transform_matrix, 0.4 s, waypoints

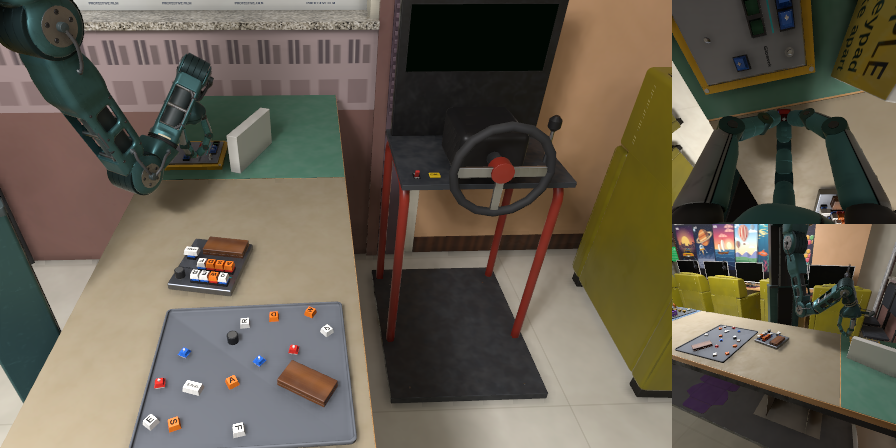R 374 205 878, 4 1 -100, 23 -97 0, 5, tips 0 -14 152, 12 7 152, -5 3 151. Base. Camera -61 -949 1495, 50 64 -58, 79 -62 1
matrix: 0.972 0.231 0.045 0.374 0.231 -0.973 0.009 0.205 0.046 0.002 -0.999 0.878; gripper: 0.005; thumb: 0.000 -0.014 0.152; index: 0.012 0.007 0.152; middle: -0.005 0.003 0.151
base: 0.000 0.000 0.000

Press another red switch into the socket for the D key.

matrix: 0.917 0.399 0.005 0.420 0.399 -0.917 0.005 0.293 0.006 -0.003 -1.000 0.869; gripper: 0.000; thumb: 0.000 -0.009 0.150; index: 0.006 0.003 0.149; middle: -0.003 0.002 0.151
base: 0.001 0.000 0.000
